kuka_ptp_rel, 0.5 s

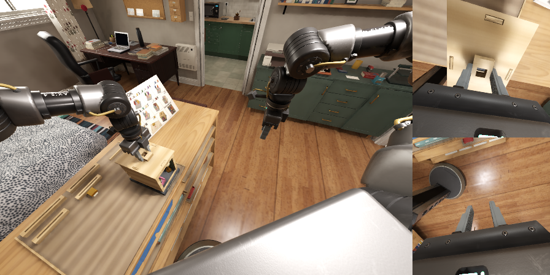R joints 132 52 -129 127 -72 17 -70, 421 -360 321, 0 0 -100, 76 -65 0, 37. L joints 100 13 -113 89 -69 11 36, 553 120 206, 0 0 -100, 76 -64 0, 39. Torso joints 914. Base. Head -18 48. Camera 125 -25 718, 63 -21 -74, -31 -95 0

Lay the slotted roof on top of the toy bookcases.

R: PTP_REL {A1 -0.04, A2 -0.06, A3 0.00, A4 -0.10, A5 0.01, A6 0.02, A7 -0.05}
L: PTP_REL {A1 -0.32, A2 0.00, A3 -0.09, A4 -0.13, A5 0.19, A6 -0.27, A7 -0.11}
L: GRIP(54.1)
